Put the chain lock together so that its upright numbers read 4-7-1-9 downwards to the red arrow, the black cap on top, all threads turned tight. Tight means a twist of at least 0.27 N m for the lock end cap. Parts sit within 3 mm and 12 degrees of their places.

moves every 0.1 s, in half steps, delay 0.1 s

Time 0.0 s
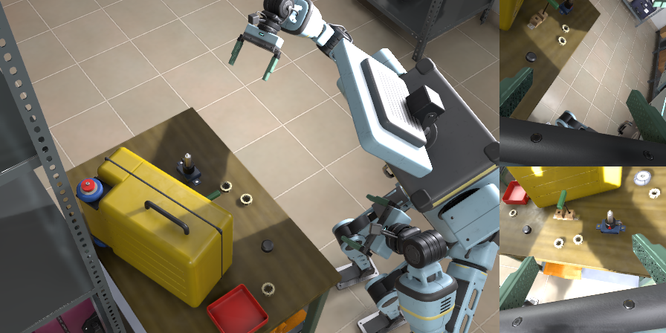C555 R508824566460564435416502554110e581842623 L576814437449554566552458574110e622848360

hold
B500498501
B501493504
B502487508
B503481511
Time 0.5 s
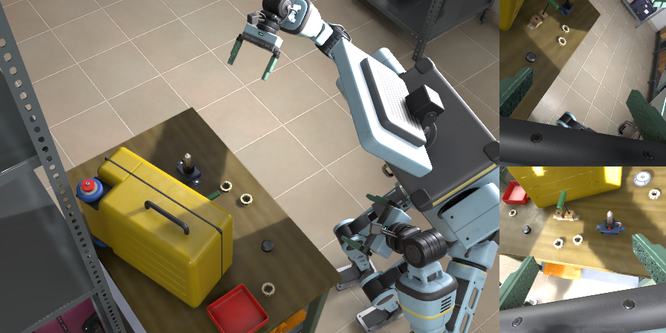C555 R507823566460564435416502554110e580842623 L576814437448554566552458575110e622848361

B504475514
B504471516
B505468518
B505467519
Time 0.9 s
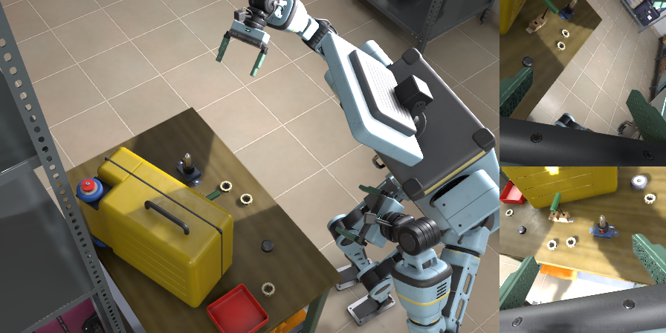C555 R497824570463564433413502550110e569842629 L572814445445554564548458577110e622848369

B505467519
B505468518
B505470517
B504474515
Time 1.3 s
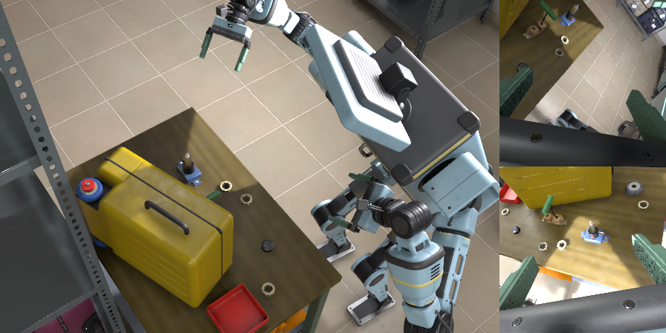C555 R486823573467564431411502545110e554842637 L568814452442554561544458579110e621848380

B503478513
B502484510
B502490506
hold
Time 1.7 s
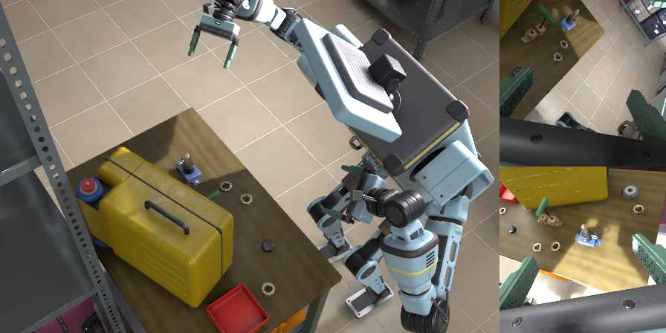C555 R477824576470564429409503542110e543842642 L564814458439554558540458581110e620848388

hold
hold
hold
hold
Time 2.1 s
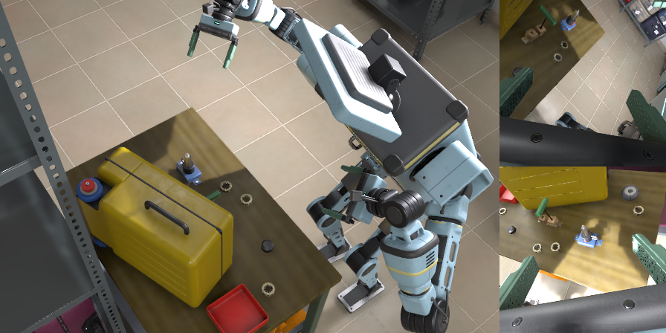C555 R477823575470564429409502541110e542842642 L564814458439554558540458581110e620848388

hold
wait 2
R499502498
R495504495498496499500
R491510487496494499500
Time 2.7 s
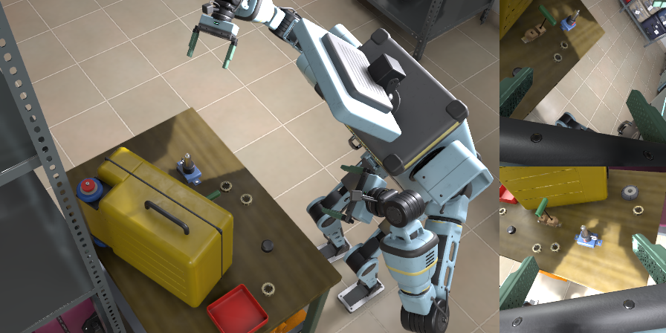C555 R477824575470564429409502541110e542842642 L564814458439554558540458581110e620848389

R488514482496492499500
R486518477494488500500e488504492
R481524474492486500500e488508492
R475532470492486500500e488504492
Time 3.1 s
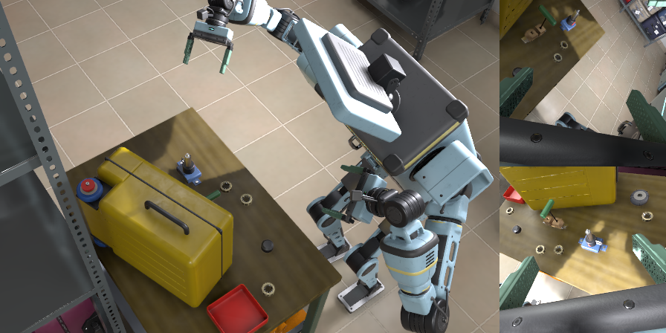C555 R474827571476561424406505534110e540842642 L564814458439554558540458581110e620848389

R474536466491486502500e488504492
R473540463489486501500e486504492
R471548465489488501500e486504492
R469550464489488501500e484506489
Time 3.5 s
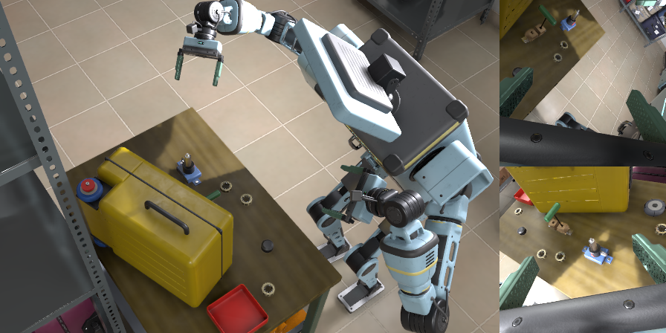C555 R468836563485555418403507523110e537843640 L564814458439554558540458581110e620848389

R470556466489490501500e484504489
R470562468491492502500
R470568473493496502500
R471570477495498503500e488506490
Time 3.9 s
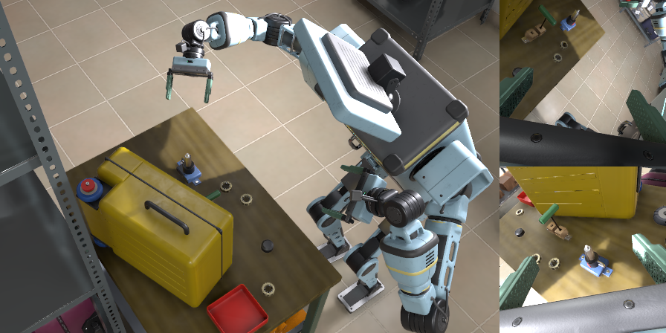C555 R462849556491549413401507515110e533843638 L564814458439554558540458581110e620848389

R474572480497498503500e488500492
R475572485499500504500e488500492
R477570491501502504500e491502493
R480568496501502504500e493500496
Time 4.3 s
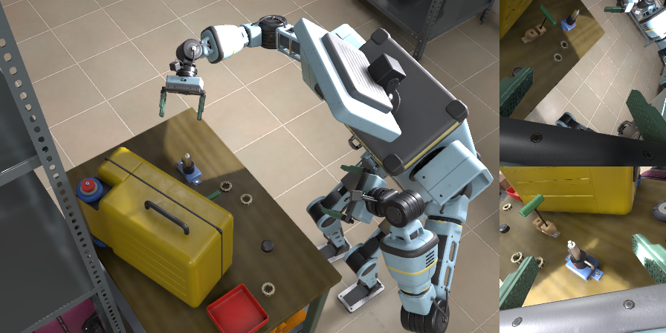C555 R456865552491547412401505513110e530844636 L564814458439554558540458581110e620848389

R485562500503502505500e493498496
R487556501505504504500e495498496
R489548503505504504500e495498496
R493538504e498498499
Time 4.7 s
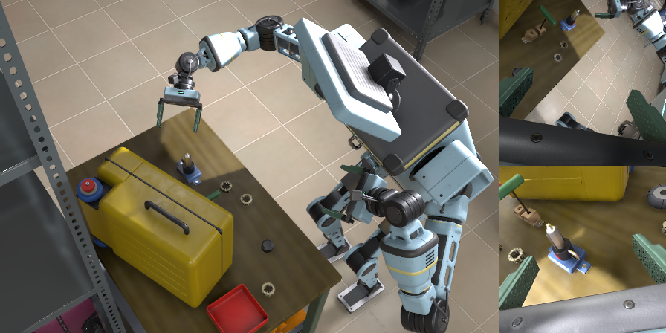C555 R453878552488549414401502515110e528844634 L564814458439554558540458581110e620848389

R496528505502502501500e498500499
R497514503e498500499
R500506500502500501500
hold
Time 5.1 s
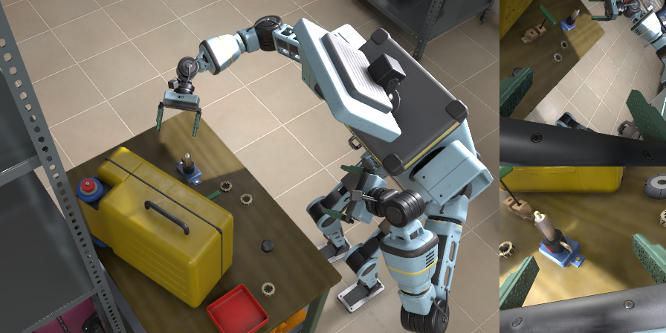C555 R452883553486550414401501516110e528844634 L564814458439554558540458581110e620848389

R500500500
hold
R500500500500500500497
R511500497
R525500493502498501491
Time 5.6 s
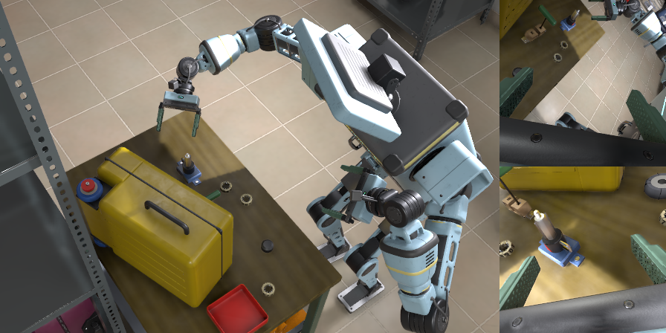C555 R452883552486550415401500516107e528844634 L564814458439554558540458581110e620848389

R548500487506498500500
R568502480509496498491
R584504474511494499500
R590506470511494499490
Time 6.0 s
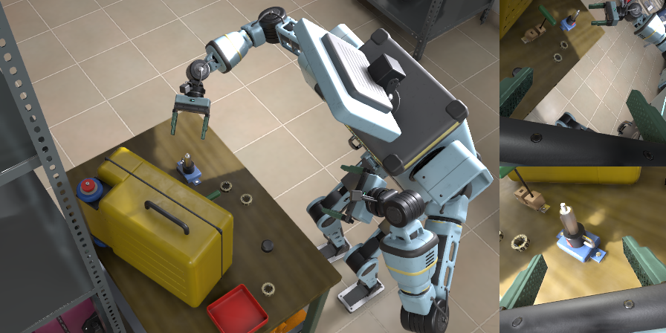C555 R464884549488554417401500514089e531839638 L564814458439554558540458581110e620848389

R586514460511494499500
R574522452511496499490
R551522454509496498500
R534522460507496498500
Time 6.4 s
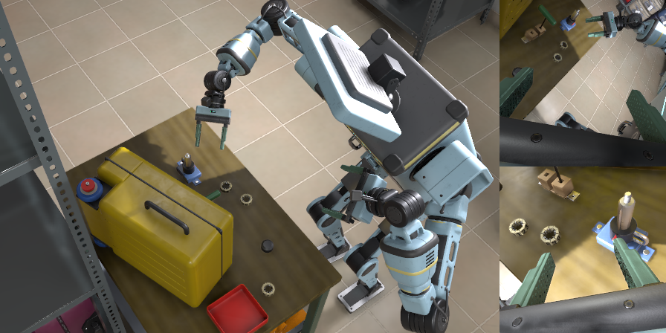C555 R482887540492561421401499510069e534833641 L564814458439554558540458581110e620848389

R522516467504496499500e436418469
R520516466504498499500e424396453
R521524462506498500491e423414436 Le498500499
R531532449508496500500e421438421
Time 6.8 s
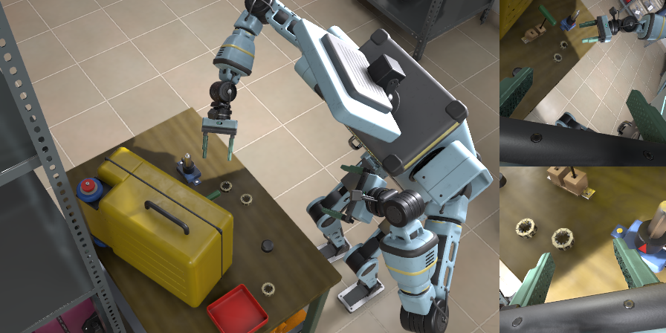C555 R488891532494564423400500508062e520815634 L564814458439554558540458581110e620848388

R535532443508496500497
R530524454506498500500
R518514474
R507504491500498500500
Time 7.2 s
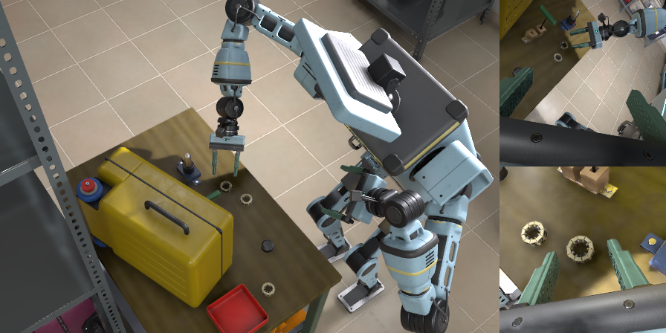C555 R494897522496568427400500506057e505805617 L564814458439554558540458581110e620848389

hold
hold
R498500499
hold
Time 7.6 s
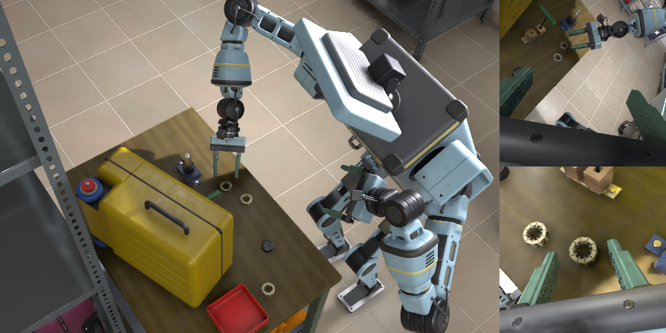C555 R495897521496568427400500505057e504805615 L564814458439554558540458581110e620848389

R501502498
R502508494
R501514488
R502522480502500501500
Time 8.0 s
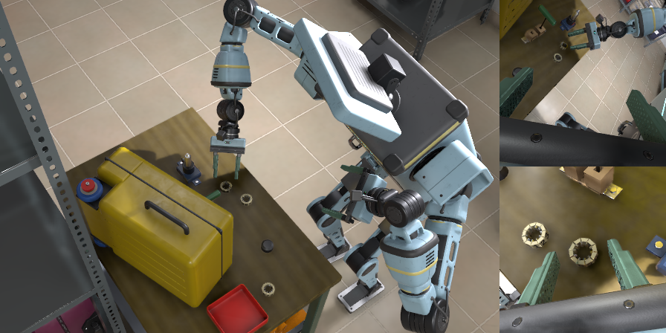C555 R495898521496568427400500505057e503805614 L564814458439554558540458581110e620848389

R502526478
R501524482
R499520487
R500514494
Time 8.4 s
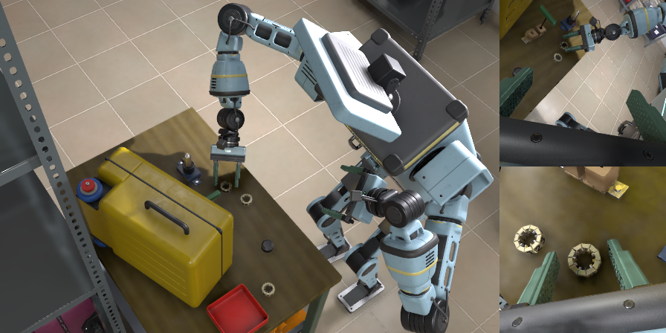C555 R495903517496568427400500505057e499808608 L564814458439554558540458581110e620848389

R501508496
hold
R500500500
R499500502500500500473
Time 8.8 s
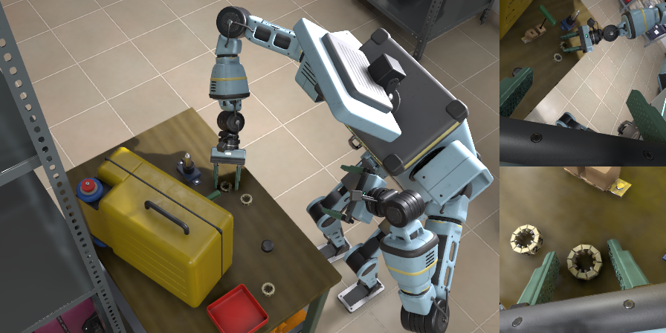C555 R495905515496568427400500505057e498809606 L564814458439554558540458581110e620848389

hold
hold
hold
hold
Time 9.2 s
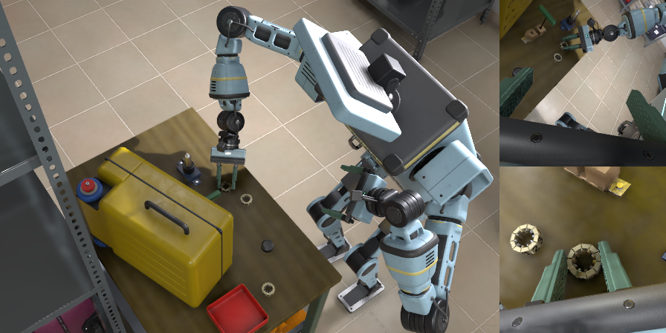C555 R495905516496568427400500505037e498809607 L564814458439554558540458581110e620848389

R498496499
R498488499500502500493
R493478502500508500504
R486472504500514500500
R479470507500522500500
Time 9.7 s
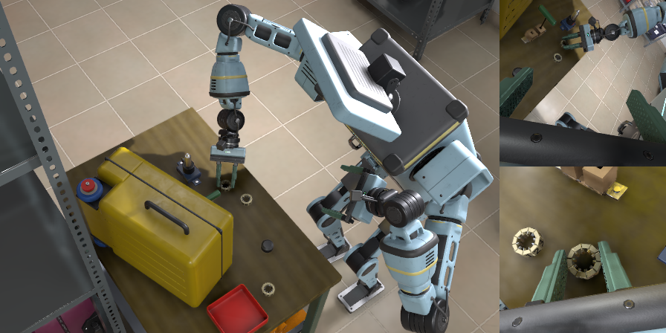C555 R494902516494568427400500508036e498806606 L564814458439554558540458581110e620848389

R470470510500530500500
R468470512500534500500
R468470512500534500500
R465470513500536500500
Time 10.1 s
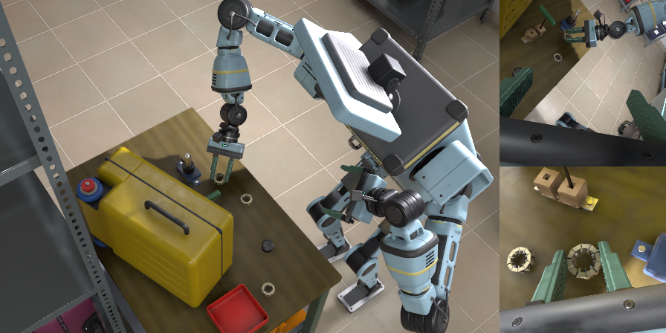C555 R488896518479568430404500528036e498797603 L564814458439554558540458581110e620848389

R467470513500536500500
R467472513500534500500
R467472513500534500500
R469470514500536500500
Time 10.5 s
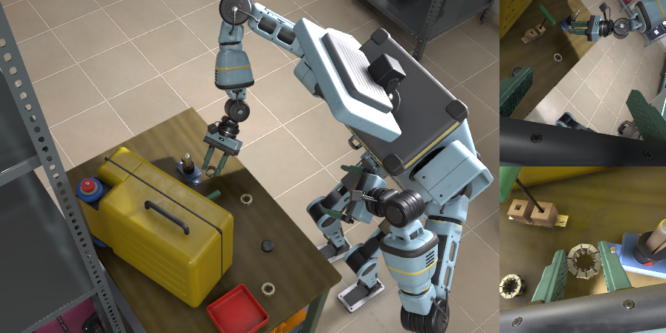C555 R481889521462568438415500553036e499788599 L564814458439554558540458581110e620848389

R469470514500536500500
R468472516500534500500e507476490
R468470516500534500500e508486500
R468470516500534500500e506490500
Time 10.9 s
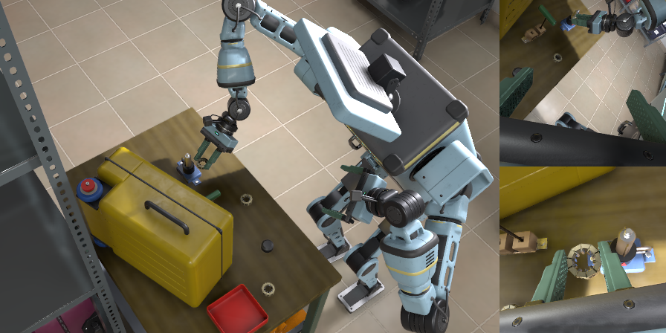C555 R475884524448568449430500571036e501781595 L564814458439554558540458581110e620848389

R468470516500536500500e504492499
R471472515500534500500e503496503
R473476515500532500500e501500502
R478484512500526500500e498506499
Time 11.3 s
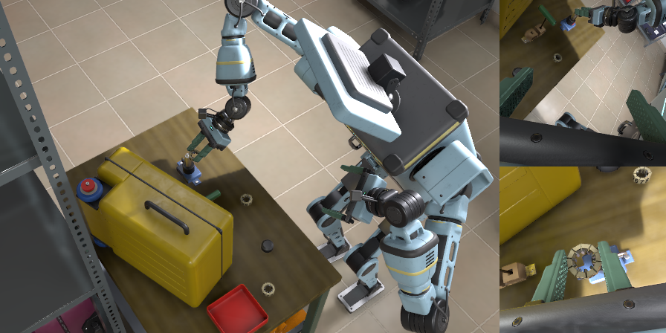C555 R467876528435568467454500589036e502779596 L564814458439554558540458581110e620848389

R483496508500518500500e494510498
R489508503500510500500e492514498
R494516500500504500500
R498516501
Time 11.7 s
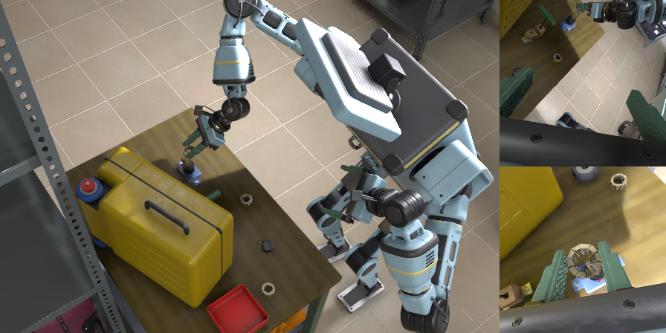C555 R463875530431568477468500595036e501781596 L564814458439554558540458581110e620848389

R498510499
R500506500
hold
hold
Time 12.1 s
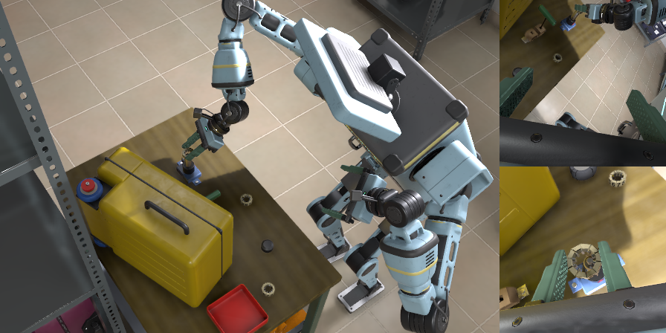C555 R462878530431568477468500595036e500783595 L564814458439554558540458581110e620848389

hold
R499504502
R497506503
R496508505
R496510507
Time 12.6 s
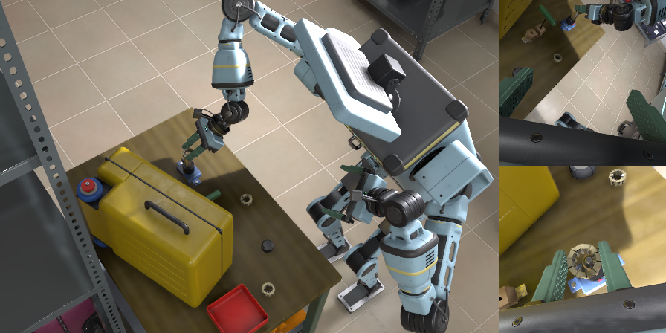C555 R462878530431568477468500595036e500784595 L564814458439554558540458581110e620848389

R496510505
R498510501
R498510499
R499510498
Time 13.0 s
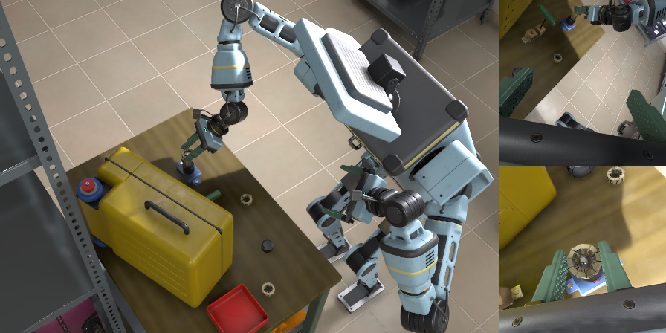C555 R462880531431568477468500595036e499786595 L564814458439554558540458581110e620848389

R499510498
R498510499
R500510500
R500510500
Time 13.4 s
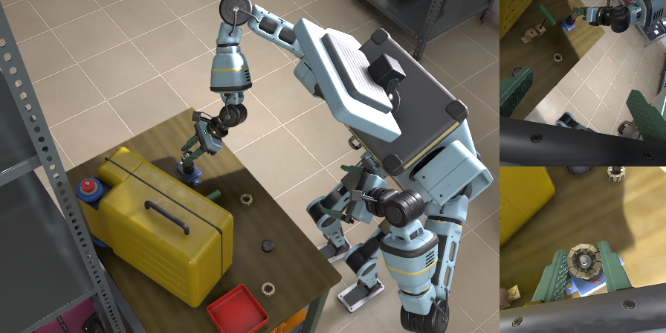C555 R461883531431568477468500595036e498787594 L564814458439554558540458581110e620848389

R500512500
R500512500
R500512500
R500510500
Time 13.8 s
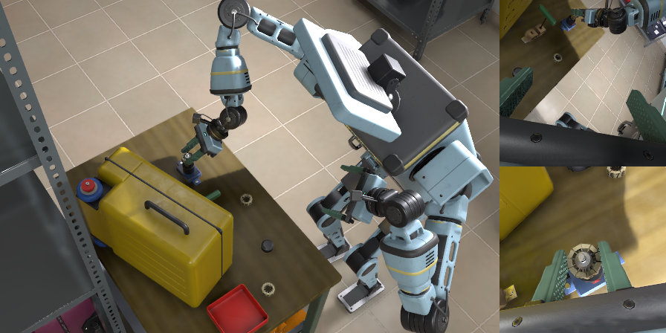C555 R461885531431568477468500595036e497789594 L564814458439554558540458581110e620848388

R500510500
R500512500
R500512500
R500510500
